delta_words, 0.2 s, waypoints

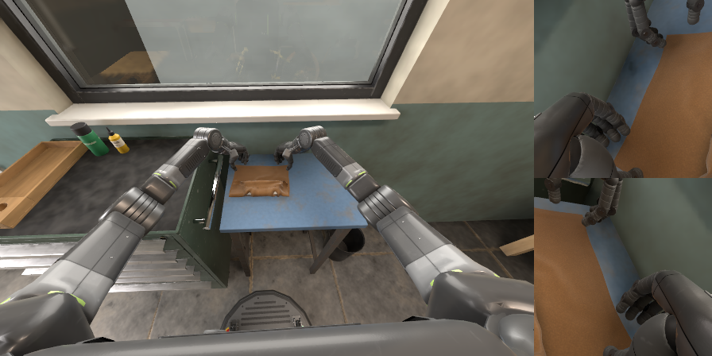R 73 559 560, 0 100 -1, -66 1 75, 40, tips 15 19 124, 21 74 125, 4 74 126, -13 75 122, -28 77 109. L -120 559 559, 0 100 0, -64 -1 -77, 40, tips 15 -19 124, 21 -74 126, 4 -74 126, -13 -75 122, -28 -77 109. Base. Head -3 49. Camera 600, 0 76 65, 100 0 0

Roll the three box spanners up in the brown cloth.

R right 2 down 2 away 9 ccw 3 open 1t500500500i500500500m500500500r500500500l500500500 L left 1 down 2 away 9 cw 3 open 1t500500500m500500500r500500500l500500500 B500500500
